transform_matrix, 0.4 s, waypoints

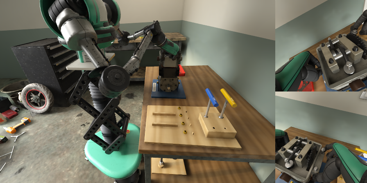R 422 29 1005, 1 45 -89, 100 -3 -1, 47, tips 15 5 125, 19 89 125, 6 45 63, -10 43 56, -22 42 51. L 428 180 974, -1 -23 -97, -100 3 1, 0, tips 9 -48 121, 17 -52 124, 6 -45 63, -10 -43 56, -22 -42 51. Base. Camera 313 -736 1242, -11 85 -51, 99 9 -6
right matrix: 0.032 0.999 0.010 0.422 0.894 -0.033 0.448 0.029 0.448 -0.006 -0.894 1.005; gripper: 0.047; thumb: 0.015 0.005 0.125; index: 0.019 0.089 0.125; middle: 0.006 0.045 0.063; ring: -0.010 0.043 0.056; little: -0.022 0.042 0.051
left matrix: -0.028 -1.000 -0.013 0.428 -0.973 0.030 -0.229 0.180 0.229 0.006 -0.973 0.974; gripper: 0.000; thumb: 0.009 -0.048 0.121; index: 0.017 -0.052 0.124; middle: 0.006 -0.045 0.063; ring: -0.010 -0.043 0.056; little: -0.022 -0.042 0.051
base: 0.000 0.000 0.000

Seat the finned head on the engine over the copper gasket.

right matrix: 0.022 1.000 0.009 0.424 0.895 -0.024 0.445 0.028 0.445 -0.002 -0.895 1.001; gripper: 0.044; thumb: 0.015 0.004 0.125; ring: -0.010 0.043 0.055; little: -0.021 0.042 0.051
left matrix: -0.034 -0.999 -0.019 0.429 -0.973 0.037 -0.229 0.178 0.230 0.011 -0.973 0.974; gripper: 0.001; thumb: 0.009 -0.047 0.121; index: 0.017 -0.051 0.124; little: -0.021 -0.041 0.051
base: 0.000 0.000 0.001
